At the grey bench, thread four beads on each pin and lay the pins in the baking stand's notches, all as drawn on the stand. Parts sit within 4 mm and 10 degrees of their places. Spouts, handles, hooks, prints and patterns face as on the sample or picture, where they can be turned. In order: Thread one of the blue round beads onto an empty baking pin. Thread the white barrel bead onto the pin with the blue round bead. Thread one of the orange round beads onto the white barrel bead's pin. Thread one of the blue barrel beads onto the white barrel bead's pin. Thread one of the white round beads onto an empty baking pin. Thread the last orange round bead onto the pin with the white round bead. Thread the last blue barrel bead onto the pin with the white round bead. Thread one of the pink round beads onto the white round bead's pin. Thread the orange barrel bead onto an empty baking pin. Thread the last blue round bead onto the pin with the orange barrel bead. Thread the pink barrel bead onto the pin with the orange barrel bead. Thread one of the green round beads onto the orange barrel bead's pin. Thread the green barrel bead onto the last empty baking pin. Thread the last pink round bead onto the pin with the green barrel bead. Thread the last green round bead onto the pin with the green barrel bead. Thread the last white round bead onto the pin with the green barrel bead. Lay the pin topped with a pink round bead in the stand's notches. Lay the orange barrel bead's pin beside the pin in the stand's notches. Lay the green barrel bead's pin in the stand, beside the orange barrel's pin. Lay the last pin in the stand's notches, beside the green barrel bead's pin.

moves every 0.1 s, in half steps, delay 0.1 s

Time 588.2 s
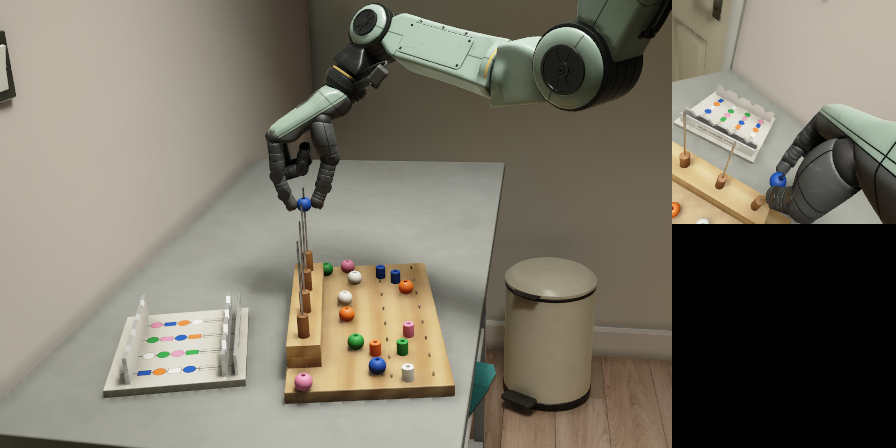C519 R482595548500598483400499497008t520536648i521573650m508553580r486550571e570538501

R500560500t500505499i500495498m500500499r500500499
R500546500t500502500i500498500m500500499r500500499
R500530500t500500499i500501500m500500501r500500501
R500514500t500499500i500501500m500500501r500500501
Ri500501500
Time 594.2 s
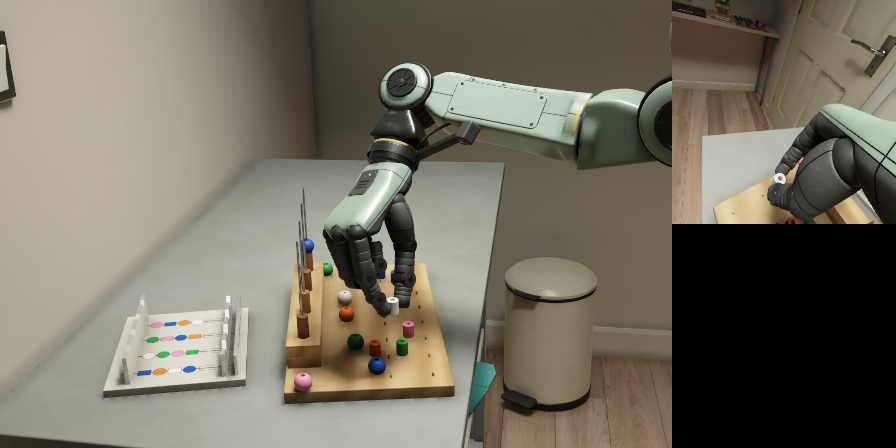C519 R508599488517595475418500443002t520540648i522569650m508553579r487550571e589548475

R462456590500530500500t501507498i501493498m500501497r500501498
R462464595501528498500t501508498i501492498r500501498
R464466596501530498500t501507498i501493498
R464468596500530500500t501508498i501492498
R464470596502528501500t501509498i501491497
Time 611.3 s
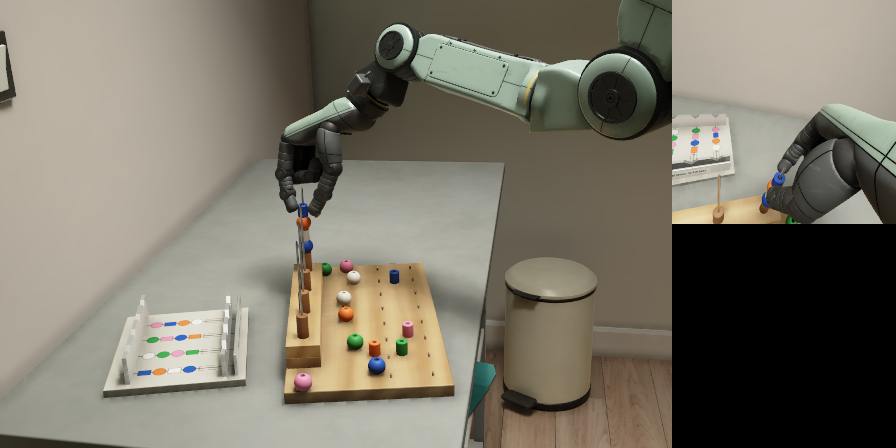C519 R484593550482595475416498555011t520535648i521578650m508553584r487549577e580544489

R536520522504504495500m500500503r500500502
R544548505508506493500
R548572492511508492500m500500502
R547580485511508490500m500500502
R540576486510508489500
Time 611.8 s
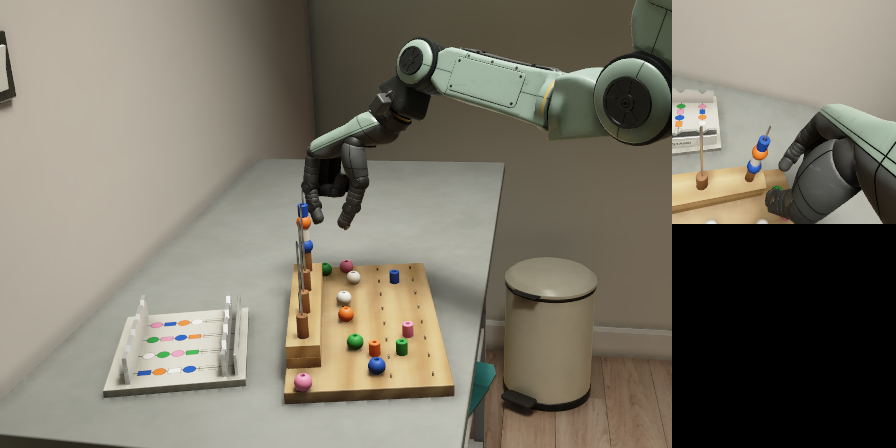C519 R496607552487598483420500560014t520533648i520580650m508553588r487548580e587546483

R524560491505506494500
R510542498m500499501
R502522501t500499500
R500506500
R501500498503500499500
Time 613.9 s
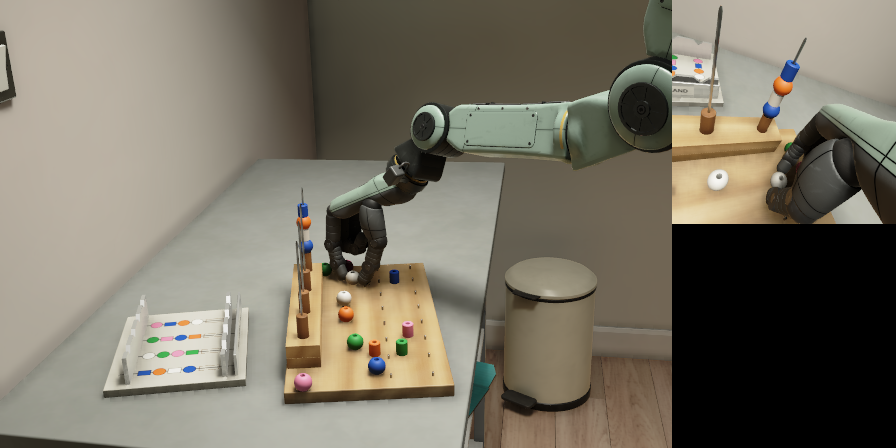C519 R499623552489598486421500562008t520536649i521574650m508552589r487548580e587546482

Rt500501500i500499500
Rt501504499i501496498m500500499r500500499
Rt501508498i501492497m500500496r500500496
Rt501510497i502491497
Rm500500496r500500496
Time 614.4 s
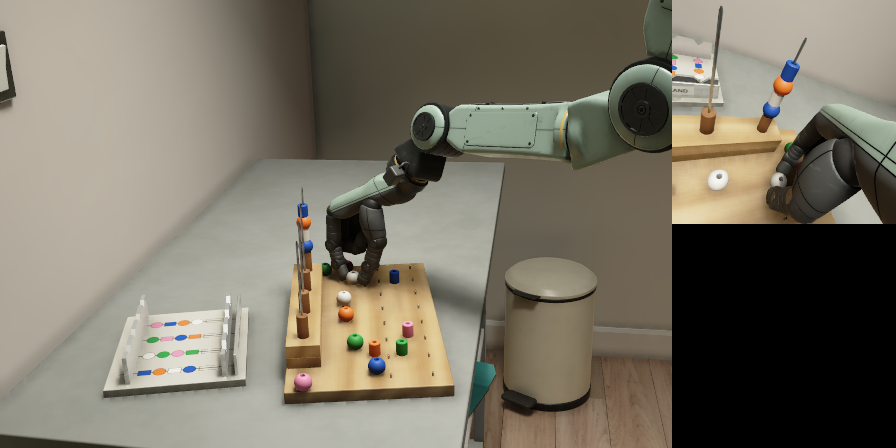C519 R499623552489598486421500562007t520536648i521572650m508552586r487549576e587546482

R499502497i501491498m500500496r500500497
Rm500500496r500500497
Rm500500496r500500497
R500502500m500500496r500501497
hold
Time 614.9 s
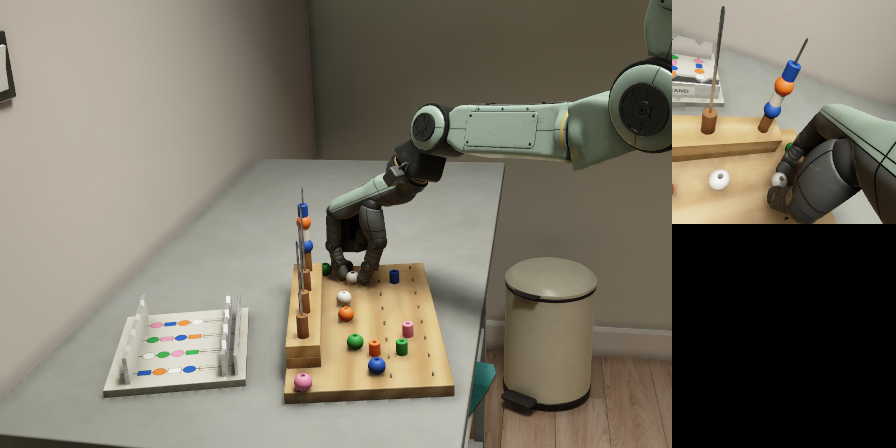C519 R499623551489598486421500562006t519537648i521572650m508552580r487549571e587546482

Rm500500496r500501497
R500492500
R502476501
R506452501500504500500m500502498r499501498
R516430499500512500500
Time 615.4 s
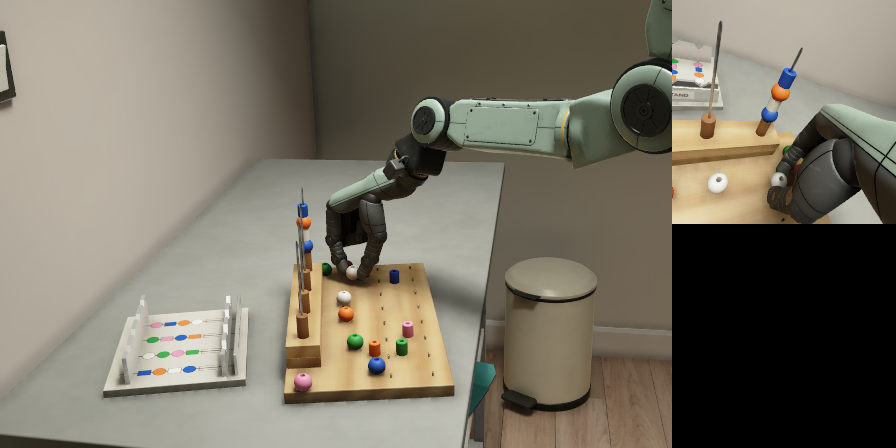C519 R500616552488598486423500564007t519537648i521572650m508554576r486550568e589546480

R521416488500520500500
R518410471500528500500
R505418452498532499500
R489432430498534499500
R474448419499532497500
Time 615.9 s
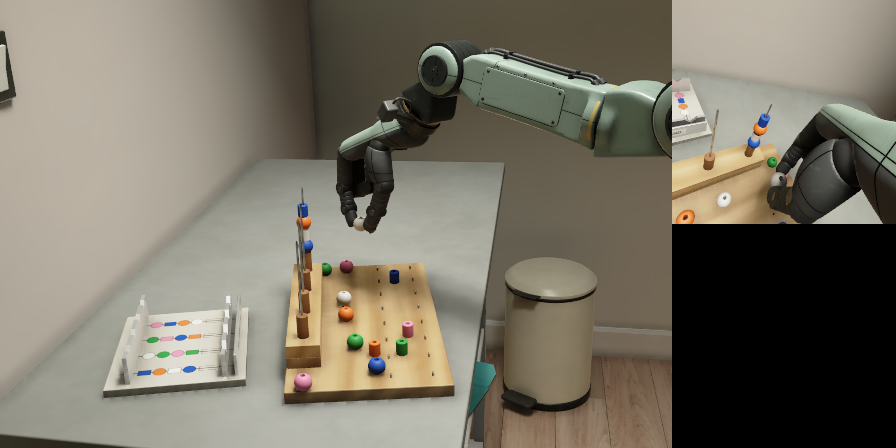C519 R501594539485598490444500583007t519537648i521572650m508554575r486551567e597548470

R466460413501528498500
R462468411500526500500
R460470412497526501500
R458468411498526499500
R459468410498528499500
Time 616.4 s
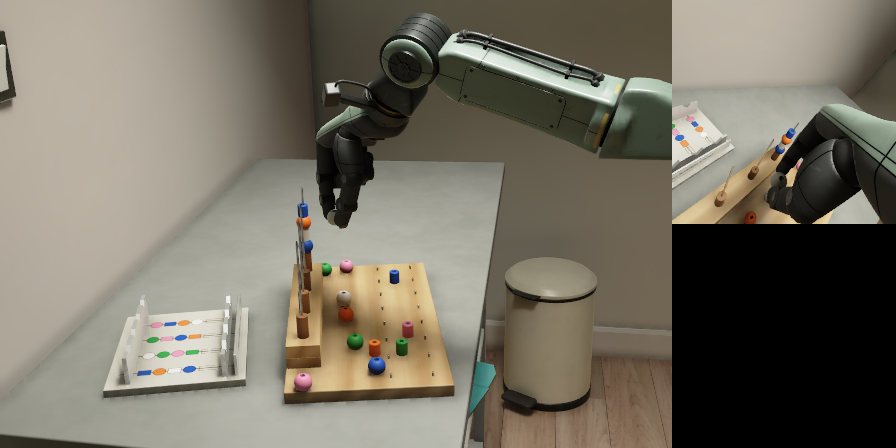C519 R491585515483598495467499595007t519537648i521572650m508554575r486551567e597548468

R459470410498528499500
R461474415498524499500
R469482426498520499500
R479496446498516499500
R487506467498510499500
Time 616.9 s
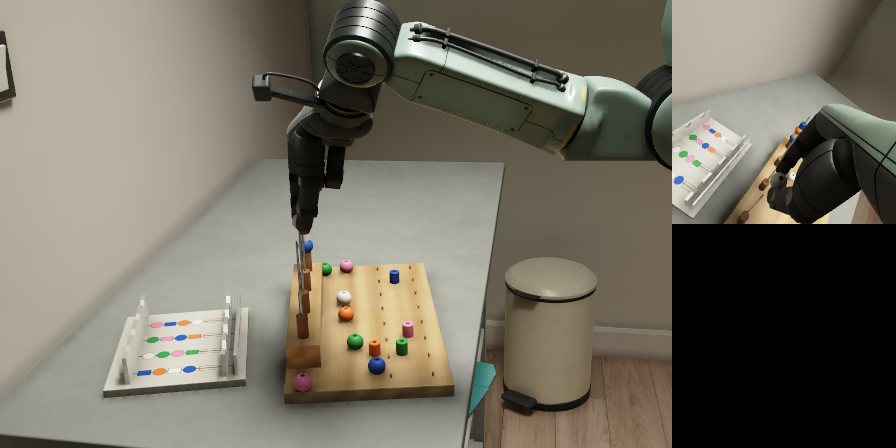C519 R484580497482598498487499599007t519537648i521572650m508554575r486551567e585547467

hold
R499502497
hold
hold
R500506500498500499500
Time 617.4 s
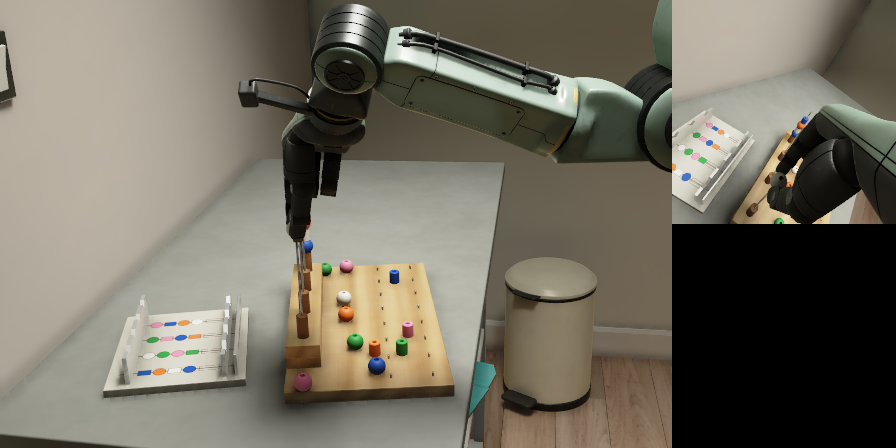C519 R483581495482598498488500599007t519537648i521572650m508554575r486551567e584547467

R500512500
R500516500
R500520500
R500532500
R502546501t502509498r500501500
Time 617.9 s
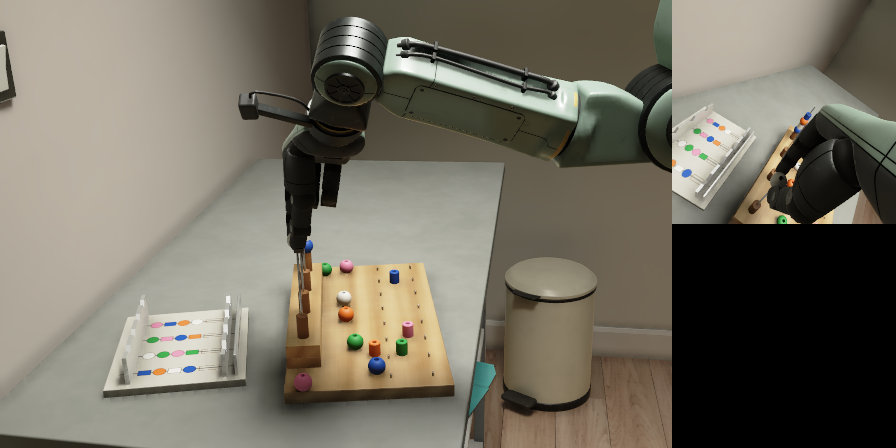C519 R483586495483598497488501599007t519537648i521572650m508554575r486551567e585547467

R500556500
R500562500
R501564498
R501560498t501507499i501493498
R500546500t500502499i500498499
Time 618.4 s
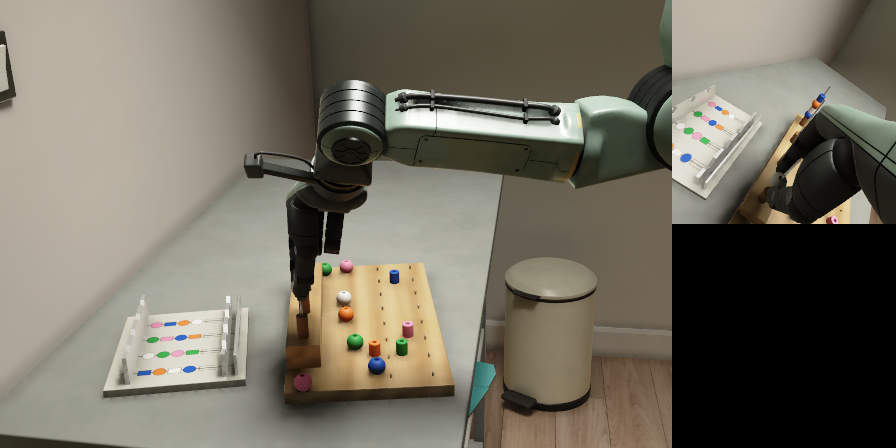C519 R483603495483599497488501599007t520537648i521572650m508554575r486552567e586547467

R502530501t500499500i500501500
R502514501
R500504500t500499500i500501500
Ri500501500
Rt500497500i499503500
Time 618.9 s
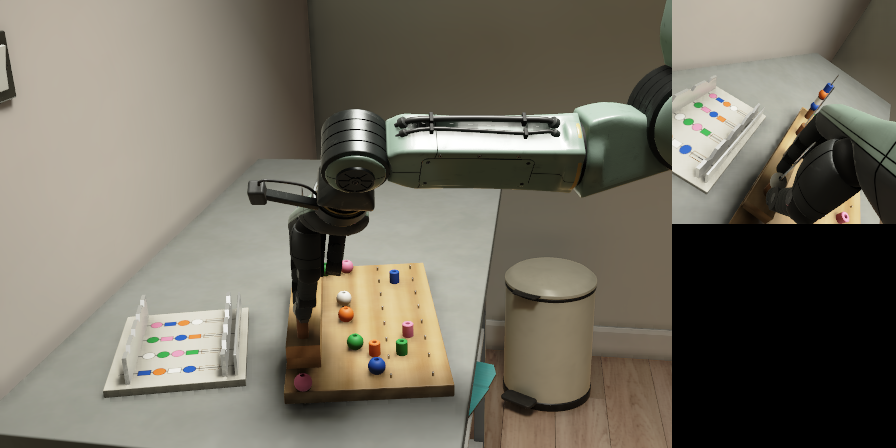C519 R483607495483598497488501599011t520535648i521575650m508554575r486552567e587547467

Rt500495500i499506500m500498503r500499503
Rt500496500m500500505r500499506
Rt500498500m500499505r500499506
R503498499t500501500m500499509r500499507
R513494502500506500500m499500505r501499506
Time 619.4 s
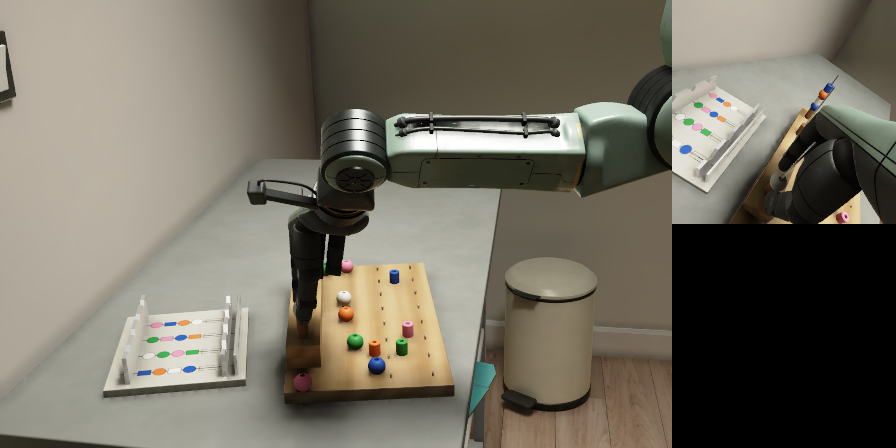C519 R483607495483598497489501599016t519531648i520580650m509552584r486550575e587547467

R524492505501512503500m499501505r501498505
R535492514502522505500m500500503
R544496528501530507500m500500503
R535506548501534507500r500500501
R525520563501534507500m500500502
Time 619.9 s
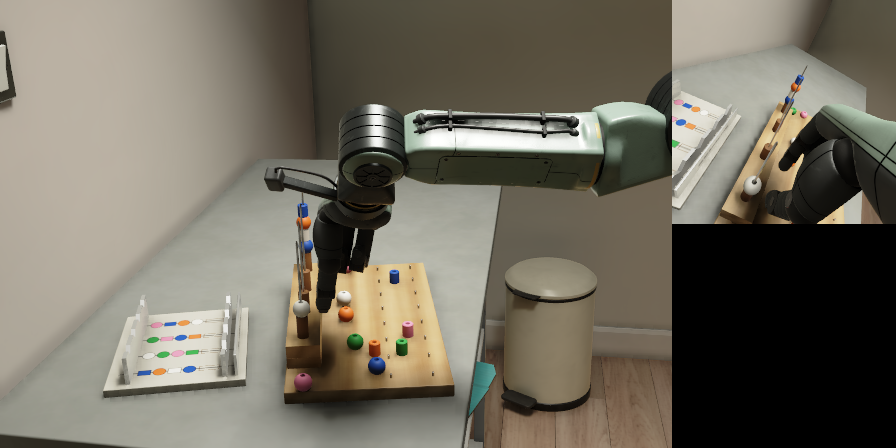C519 R493607504477597503514500599016t519532648i520581650m508553588r487548579e592548467

R518524568501534507500
R519526567504536506500m500500502
R517526557504532506500
R513526544502528505500
R507526523502522505500
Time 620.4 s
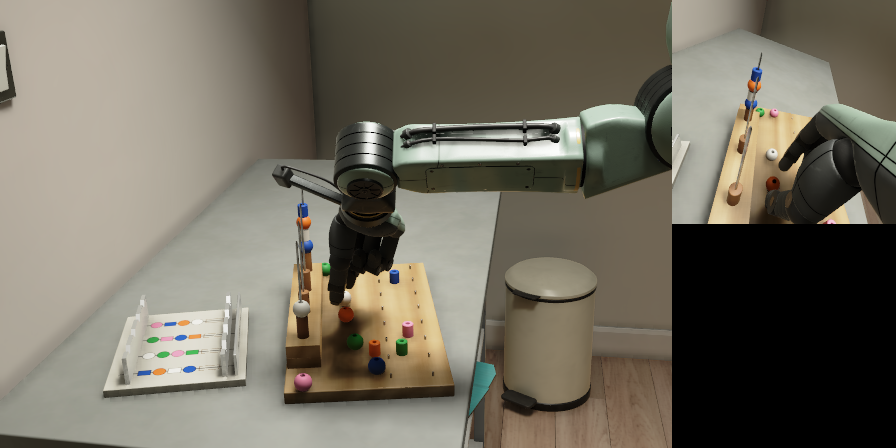C519 R497614519473596511540501591016t519532648i520581650m508553590r487548580e587547469

R503524508503516504500
R500514500
hold
hold
hold
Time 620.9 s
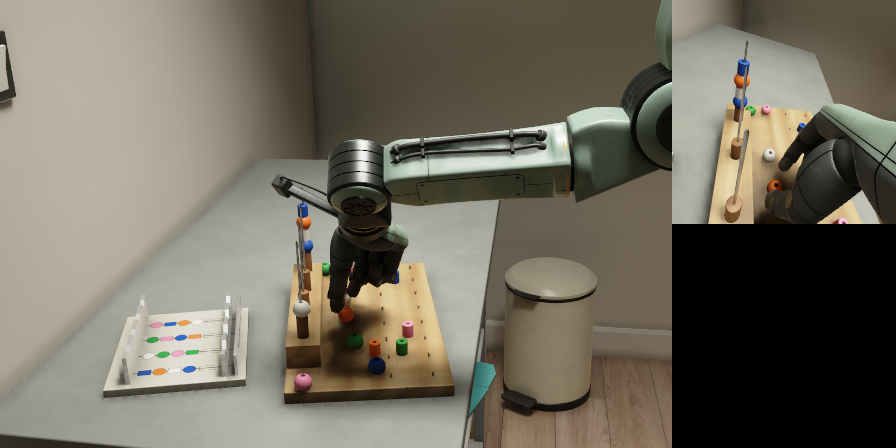C519 R497617520473595514547500588016t519532648i520581650m508553590r487548580e585547469

R500508500
R500516500
R499520502
R499522502t500501500i500497500
R500520500t500504500i501494500
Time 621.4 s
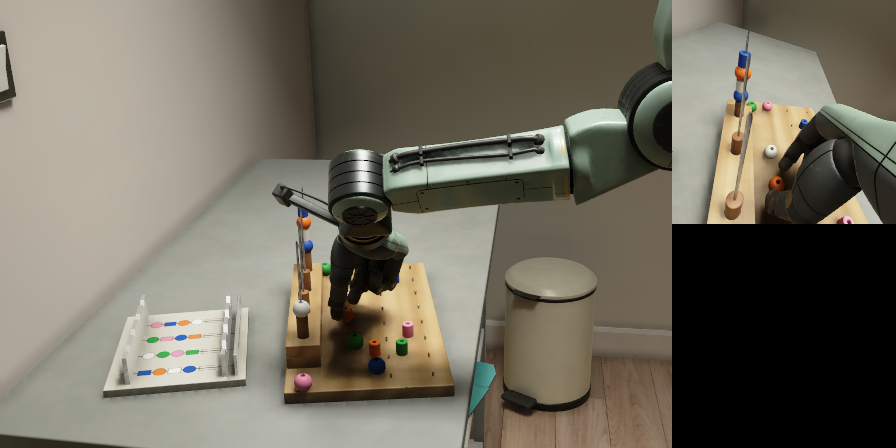C519 R497621520473595514547500588015t520532648i520580650m508553590r487548580e584547470

R502516501i501494500
R500508500t500504500i501494500
Rt500503500i501494500
Rt500504500i500494500
Rt500501500i500497499
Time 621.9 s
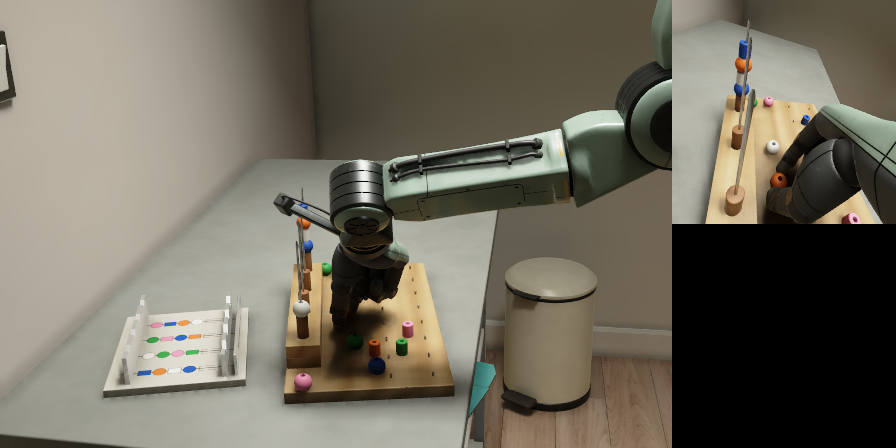C519 R497623520473595514547500588008t520535649i521573651m508553590r487548580e583546470

Rt500505499i500494498m500500498r500500498
Rt501509497i502491496m500499496r500500496
R500500500t501510497i502490497
R500488500t501511497i502489497m500500496r500500496
R500468500t501510498i501492498m500500496r500500497
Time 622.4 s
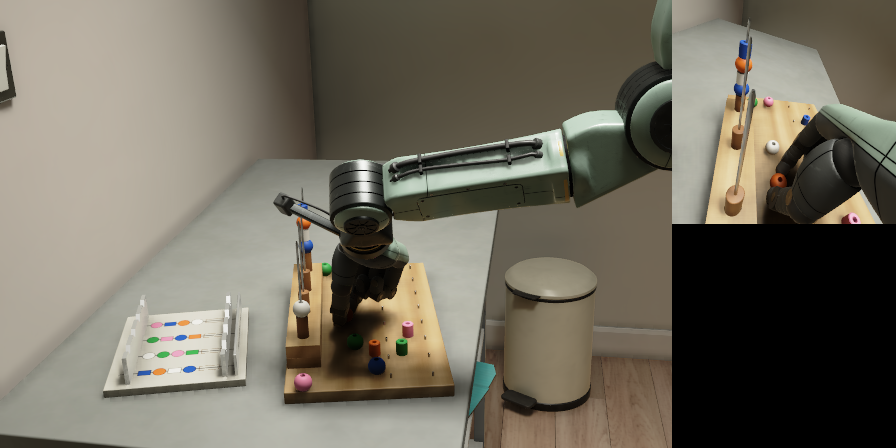C519 R497622520473595514547500588006t520536648i522571650m508552586r487549576e584547470

R499440497t500506499i500495499m500500496r500500497
R498418495t500505499i500496499m500500496r500500497
R493410488500494500500i500495499m500500497r500501497
R487410481500490500500t501507499i501493498m500501497
R480412468501484498500t501508498i501492497m500501497r500501498
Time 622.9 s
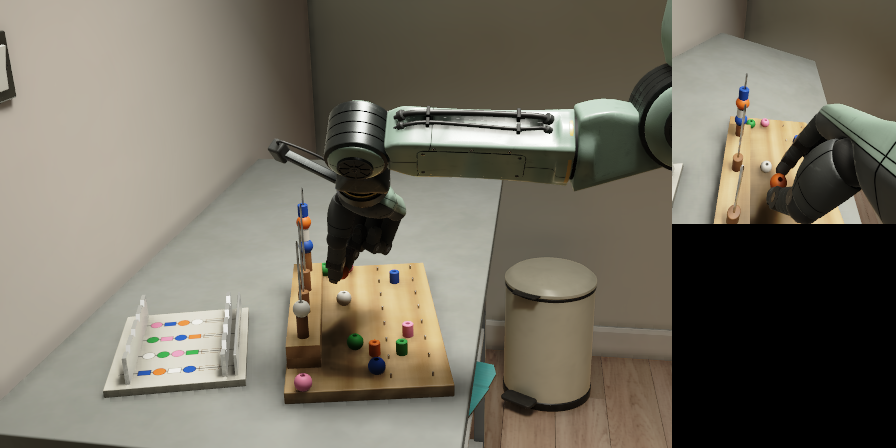C519 R495601517472595513543501590007t519536649i521572651m508553580r487549571e587547469

R475418455501478498500t501509498i501491497m500501497r500501498
R468428445500474500500t501510497
R465438439500472500500t501511497i501490497m500500498r499501498
R465452439500474500500r499501498
R467468443498476499500
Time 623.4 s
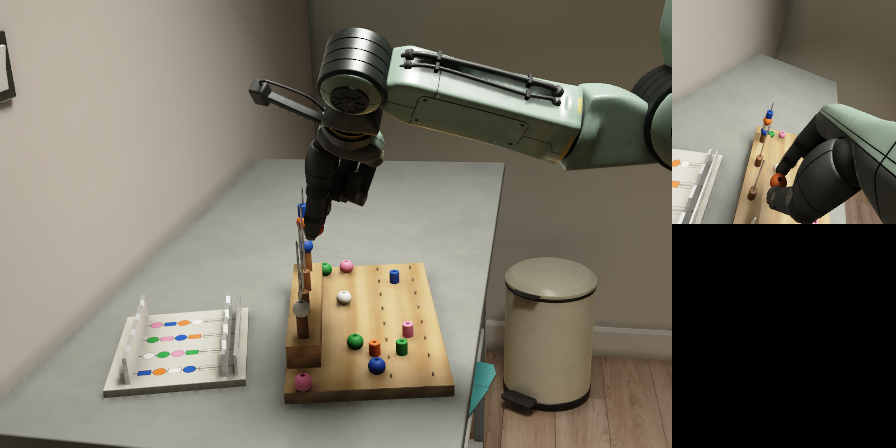C519 R486581501470595506519500598007t519536648i521571650m508554577r486551568e586547467

R474488457498484499500
R482502472
R492504485499498502500t501509498i501492498
Rt501506499i501495499
Rt501505499m500500502r500500502
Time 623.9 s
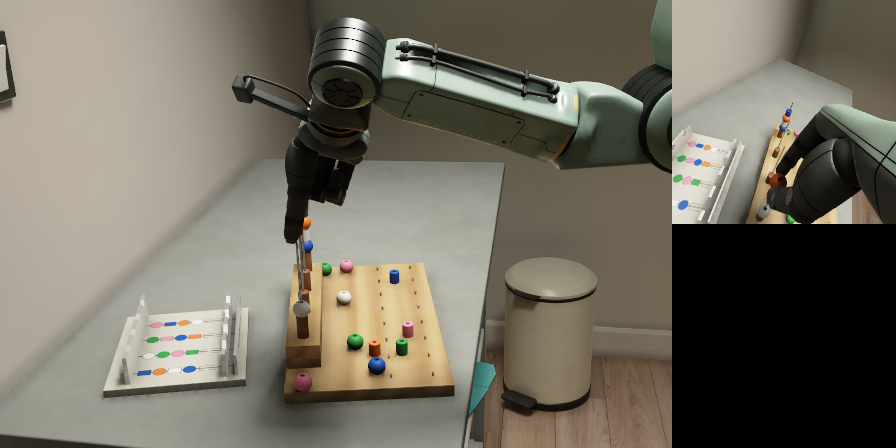C519 R483581495470595504514500599007t519536649i521572651m508554576r486551567e584547466

Ri501495499m500500503r501499503
R500502500
R500504500498500499500m500500502r500499502
R501504503496500500500
R503506504
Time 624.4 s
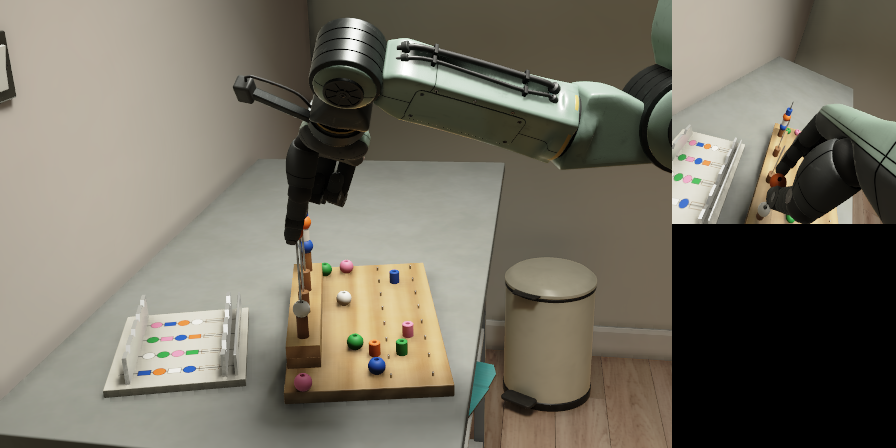C519 R483582495470595502514502599008t520536649i521572651m508553580r486550571e584547466

R503510504497500501500
R502518501
R500526500
R500540500
R500554500
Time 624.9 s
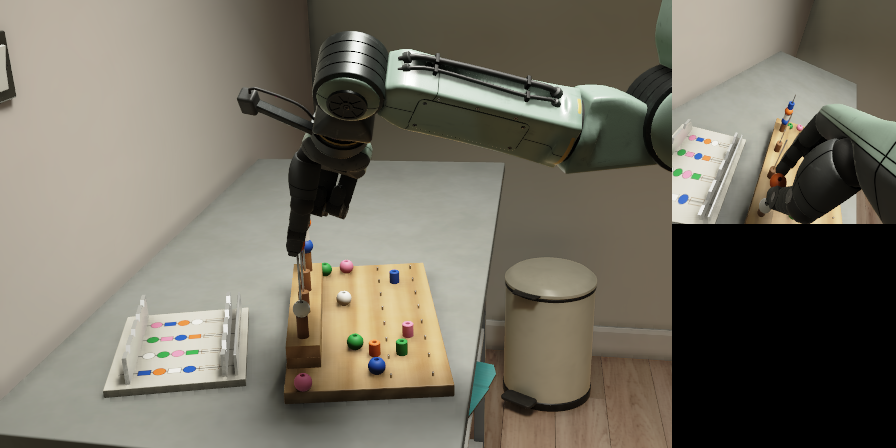C519 R483588496469595501514503599008t520536649i521572651m508553580r486550571e585547467

R500562500m500499501r500500501
R500562500
R500548500t500502500i500498500m500501500r501500500
R501530498t500499500i500501500m500501499r500500499
R503514499
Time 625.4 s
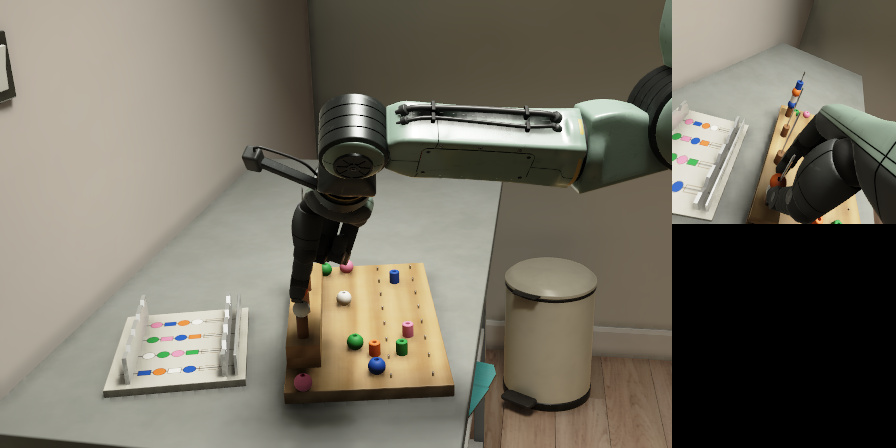C519 R483603495469595501514503599009t519535649i521573651m508554580r486550571e586547467

Rt500499500i500501500
R500500500t500499500i500501500
Rt500497500i499503500
Rt500494500i499508499m500500502r500499503
Rt500495500i499507499m500498505r500499506
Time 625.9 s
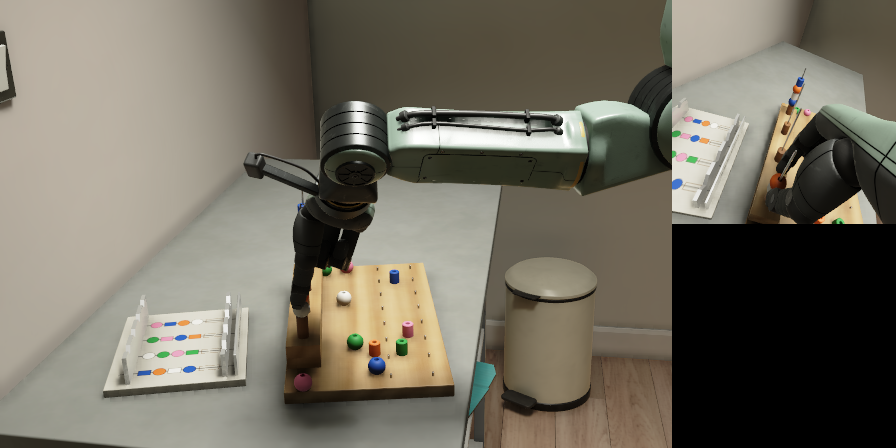C519 R483603495469595501514503599014t519532649i521576651m508554580r486550571e587547467

Rt500498500m500500504r500499507
R504498502t500505500i500497500m499499508r500499506
R516494499500504500500i500497500
R531490499500510500500t501508499i501494499m500500503r501500500
R546492515500516500500t500503500i500498500m500500502r500500501
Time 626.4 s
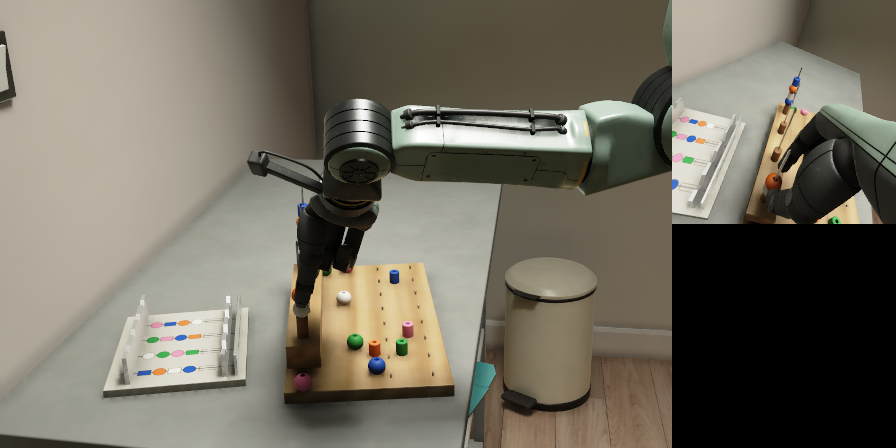C519 R487602495469595502517503598011t520535649i521578650m508552589r486548579e589547467

R554498536501518498500t500503499i500497499m500501500
R552510562501522498500t499499500i499501500m500500501r500500501
R550518581503524499500t500499500
R549522588503524499500i500501501
R549522588503524499500
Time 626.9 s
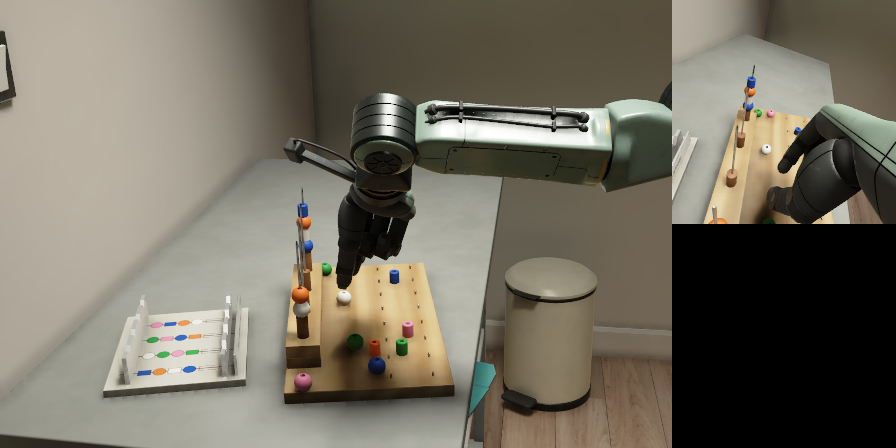C519 R501604513471595509537502593009t519536648i521577650m508552589r487548580e595548468

R549522588503526499500
R549522588503526499500
R548522589503526499500
R545522588503524499500
R535526581503522499500
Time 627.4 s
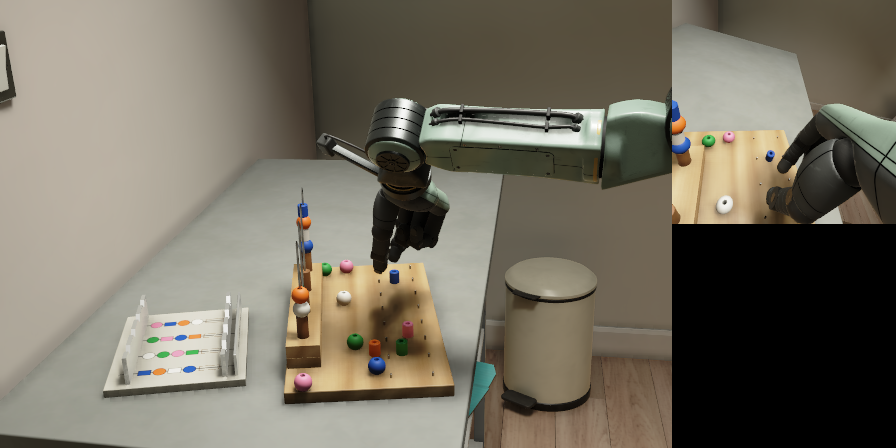C519 R516611540475595517560502580010t520536648i521577650m508552589r487548580e594548469

R519528567503522499500
R502526547503518499500
R488524530503512499500
R490514513
hold
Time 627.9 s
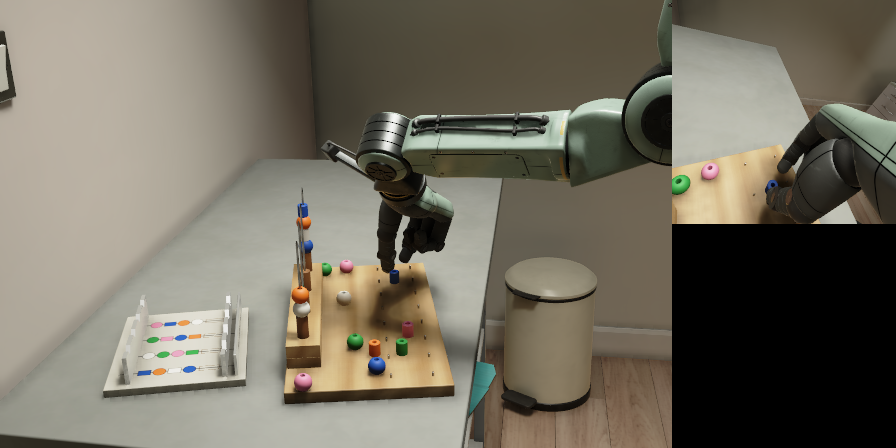C519 R516617550477595521568501573010t520536648i521577650m508552589r487548580e586547474

hold
hold
hold
R497506501
R497514501
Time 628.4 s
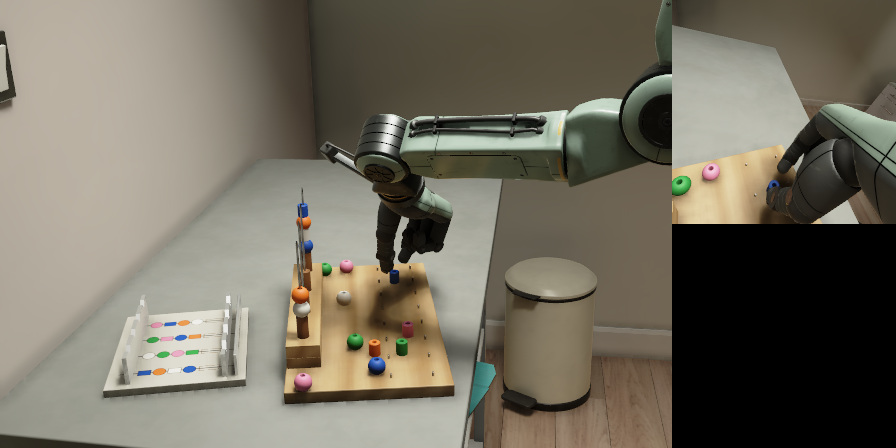C519 R516618550477595521568500573010t520536648i521577650m508552589r487548580e586547474

R499520502
R499522502t500501500i500497500
R499520502t500505500i501494500
R498514499
R498508499t500504500i501494500
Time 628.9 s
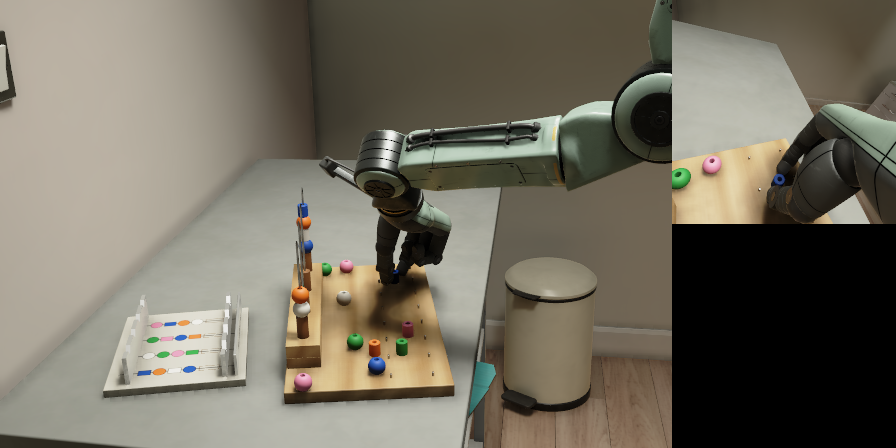C519 R516623550478595521568500573004t520539649i522572651m508552589r487548580e584546475

Rt500504500i500494500
Rt500502499i500496498
Rt501506498i501493497m500500497r500501497
Rt501509497i502490496m500500496r500500496
hold
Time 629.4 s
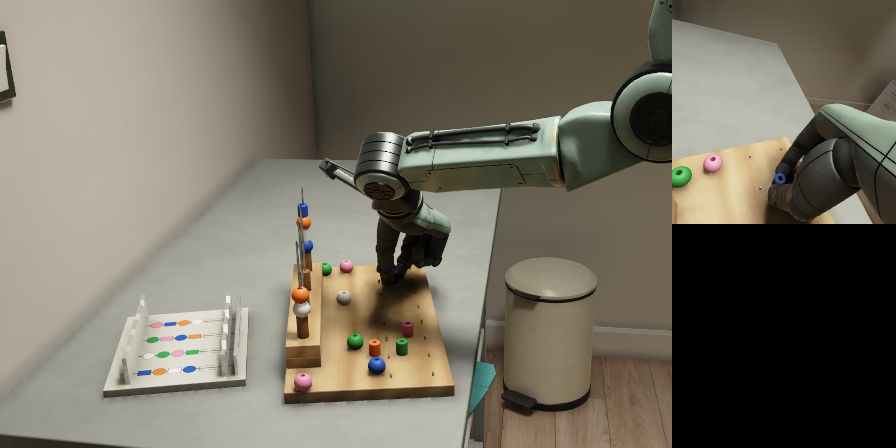C519 R515623550477595521568500573002t519540648i522569650m508552587r487549577e584546475

R502500501m500500496r500500497
R502486501m500500496r500500497
R499468497t501508498i501493498m500500496r500500497
R488450483500494500500t501505499i500496499m500500496r500501497
R479438466501488498500t501504499i500497499m500500496r500501497
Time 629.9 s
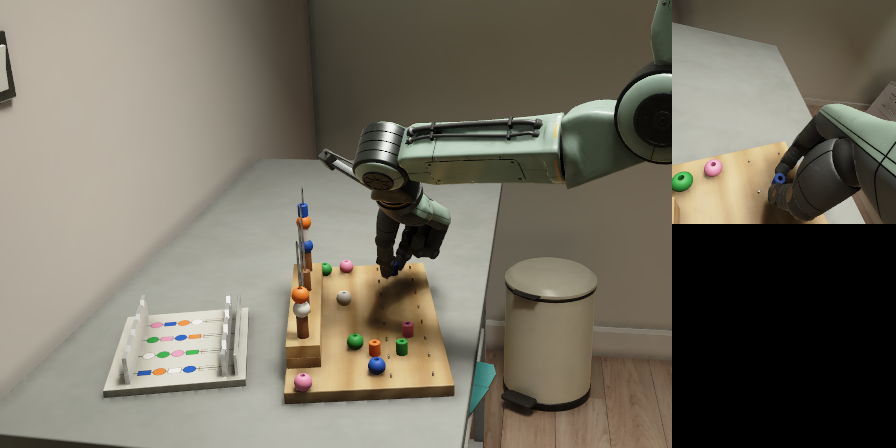C519 R514617548477595520567500574002t520540648i522570650m508553581r487549572e586547474

R470440446501482498500i500496499m500501497
R461446433500478500500t500506498i501494498r500501498
R455450428500474500500t500507498i501493498m500501499
R455452426500474500500t500508498i501492497m500500498r500501498
R455450426499474502500t501509498i502491497m500500498r500501498
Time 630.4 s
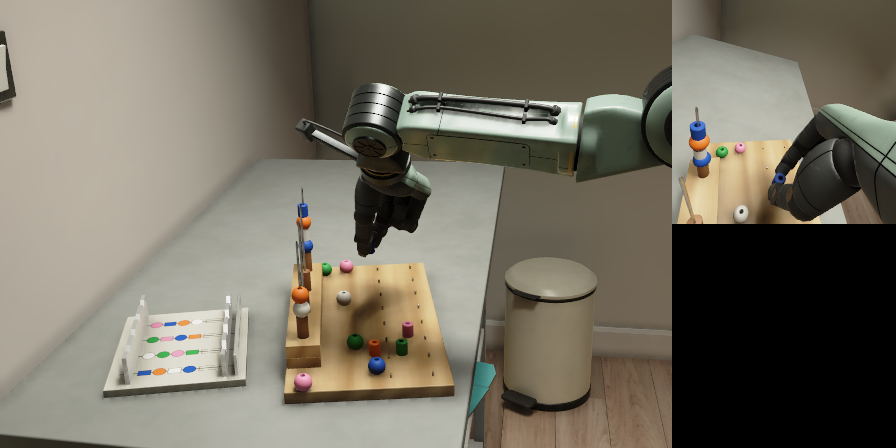C519 R504601530474595516550499586002t520540648i521570650m508554578r487550569e590547470

R455450428497474501500
R455452428498474499500
R455450426500474500500i501491497
R455450426500474500500
R455452428498474499500
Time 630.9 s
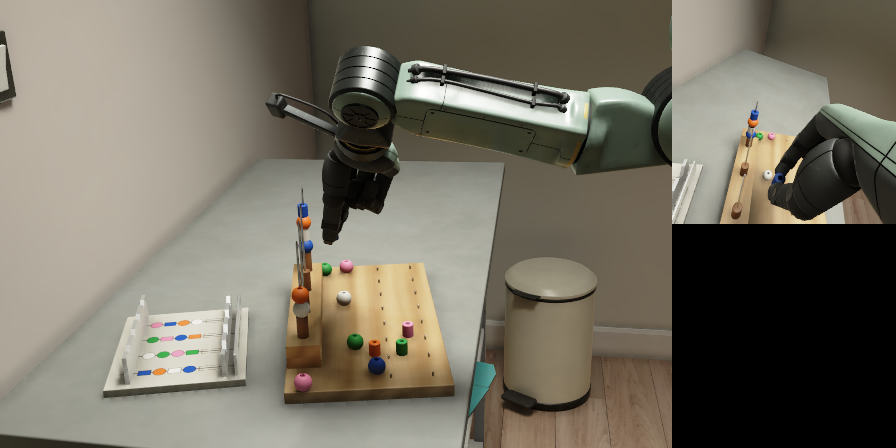C519 R492587510471595510528499596002t520540648i522569650m508554576r487551568e589547468

R458458434497478501500
R464466441497482501500
R472486456498488499500
R479500470500494500500t501508498i501493498m500501499r500501499
R490506484t501507498i501494498
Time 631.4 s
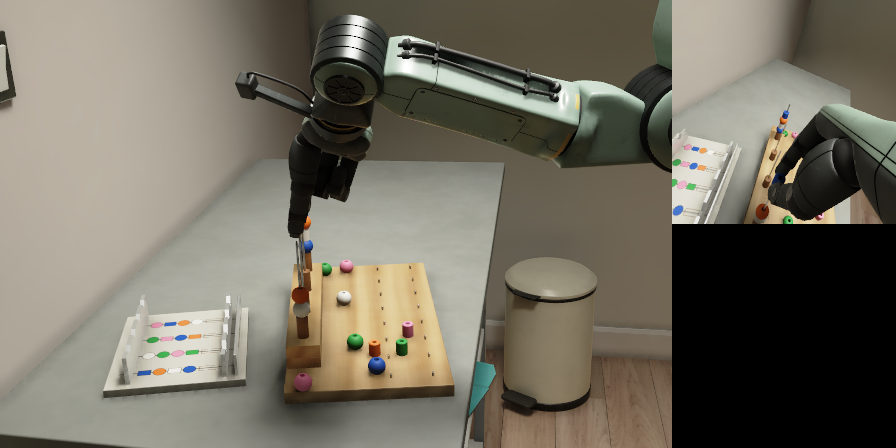C519 R483581496470595505515499599002t520540648i522569650m508554576r487551568e583547466

Rt500504499i500497499m500500501r500500501
Rm500499503r500499502
Rt500503499r500498503
Rm500499503r500499503
R504504502
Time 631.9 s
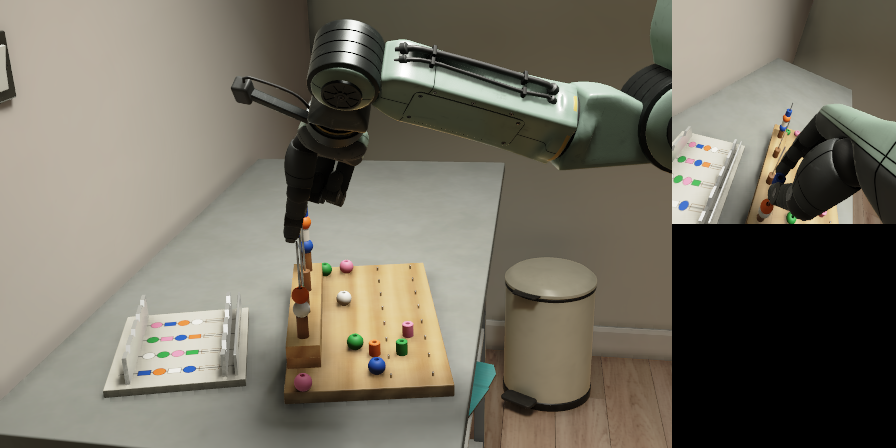C519 R482581495470595505514500599002t520540648i521570650m508553579r487550570e583547466

R506508501
R506512501
R502516501
R500528500
R500540500
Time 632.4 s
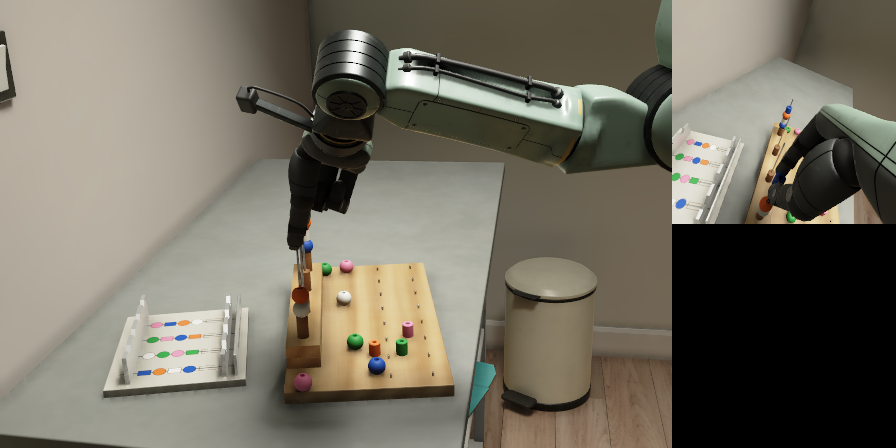C519 R483586495470595505515500599002t520540648i521570650m508553580r487550571e585547466

R500550500
R500554500t500503499i500497499m500500501
R501544498t500501500i500499500m500500501
R501528498t500499500i500501500m500500499
R500512500m500500499
